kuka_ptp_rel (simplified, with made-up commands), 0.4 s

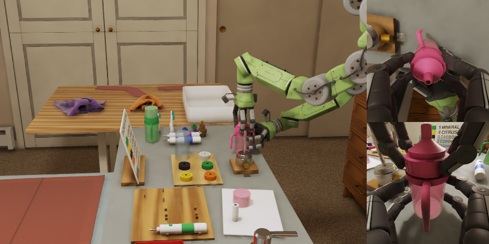R joints 10 -30 38 50 121 -64 -17, 472 -67 854, 73 67 -15, 68 -73 1, 52, tips 19 -34 146, 18 34 145, -18 33 145, -18 -35 146. L joints -33 10 31 62 48 -130 -169, 476 -63 909, -1 -1 -100, 36 -93 1, 42, tips 20 29 146, 18 -29 146, -18 -29 146, -18 30 146. Torso joints 804. Base. Camera 407 1533 1517, 18 -92 -35, -98 -19 0

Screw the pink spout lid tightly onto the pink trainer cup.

R: PTP_REL {A1 -0.01, A2 -0.05, A3 0.04, A4 0.03, A5 0.00, A6 0.02, A7 -0.01}
R: GRIP(37.1)
R: SET_thumb({thumb_x 0.1, thumb_y -3.5, thumb_z 1.9})
R: SET_index({index_x 0.0, index_y 4.7, index_z 3.1})
R: SET_middle({middle_x 0.0, middle_y 4.8, middle_z 3.7})
R: SET_ring({ring_x 0.0, ring_y -4.5, ring_z 3.5})
L: PTP_REL {A1 0.01, A2 -0.08, A3 0.24, A4 -0.09, A5 0.15, A6 -0.14, A7 0.78}
L: GRIP(47.3)
L: SET_thumb({thumb_x 0.1, thumb_y 9.0, thumb_z 1.1})
L: SET_index({index_x -0.5, index_y -12.5, index_z 1.8})
L: SET_middle({middle_x -0.5, middle_y -12.7, middle_z 1.7})
L: SET_ring({ring_x -0.5, ring_y 11.7, ring_z 1.8})
